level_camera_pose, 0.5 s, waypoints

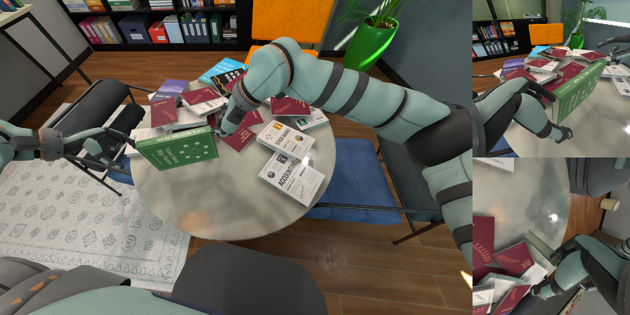R -62 324 311, -54 57 63, -37 51 -78, 38, tips 13 3 104, 11 69 105, 5 37 63. L -290 336 222, 64 74 -18, -12 -14 -98, 35, tips 13 -3 104, 16 -65 106, 5 -36 62. Base. Head 13 46. Camera 1264, -4 86 52, 100 5 0
R484581328446557563463551422038t500500500i500500500m500500500 L428584306564574482488486402035t500500500i500500500m500500500 B500500500 E500500

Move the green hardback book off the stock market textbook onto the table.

R462584324441555559468550420047t500501500i491519495m500501500 L410588297566574485493486401043i506483499m500500501
